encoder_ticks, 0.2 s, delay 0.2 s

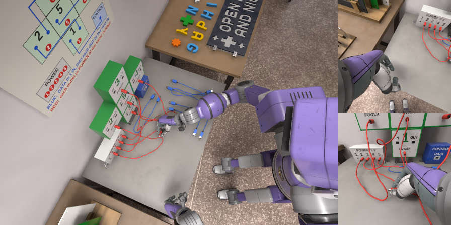R joints 22 41 -16 107 13 -47 84, 512 -265 34, 36 45 -82, 78 -63 0, 0, tips 14 36 124, 16 56 126, 6 45 63, -10 43 56. L joints 91 45 -83 113 64 -66 96, 448 50 125, -34 -52 -78, -84 -20 50, 12, tips 17 -28 107, 17 -66 108, 6 -44 74, -10 -40 66. Torso joints 441. Base. Camera 479 26 1094, -2 -36 -93, -100 8 -1
2303,2513,1869,3264,2197,1515,2999,0,14,36,124,16,56,126,6,45,63,-10,43,56,3079,2565,1102,3330,2778,1300,3137,12,17,-28,107,17,-66,108,6,-44,74,-10,-40,66,441,0,0,2048

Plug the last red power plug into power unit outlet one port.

2258,2490,1893,3316,2139,1472,3033,0,16,52,119,19,40,120,6,45,63,-10,43,56,3079,2565,1102,3330,2778,1300,3137,12,17,-27,107,18,-66,108,6,-44,74,-10,-40,66,442,0,0,2048
